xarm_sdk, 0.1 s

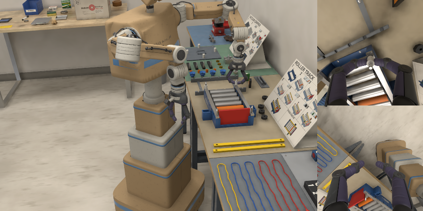R 342 -327 185, 0 0 -100, -98 18 0, 27, tips 0 -22 146, 0 21 147. L 382 304 79, -2 -1 -100, 98 21 -2, 10, tips 0 15 129, 0 -12 130. Base. Camera 949 -1432 995, -47 73 -50, 86 51 -5
right.set_servo_cartesian([341.8, -327.3, 185.4, -180.0, 0.1, -100.5])
right.set_gripper_position(183)
right.move_thumb(0.0, -22.3, 145.8)
right.move_index(0.0, 21.5, 146.7)
left.set_servo_cartesian([381.8, 304.2, 79.3, -179.0, 0.2, 102.0])
left.set_gripper_position(69)
left.move_thumb(0.0, 14.7, 129.5)
left.move_index(0.0, -12.0, 130.5)
base.move(0.0, 0.0, 0.0)

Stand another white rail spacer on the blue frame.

right.set_servo_cartesian([341.7, -327.1, 185.5, -180.0, 0.1, -100.5])
right.set_gripper_position(184)
right.move_thumb(0.0, -22.5, 146.2)
left.set_servo_cartesian([382.1, 304.1, 73.1, -179.2, 0.3, 102.1])
left.set_gripper_position(0)
left.move_thumb(0.0, 9.2, 127.0)
left.move_index(0.0, -3.0, 125.5)
base.move(-0.1, 0.1, 0.0)
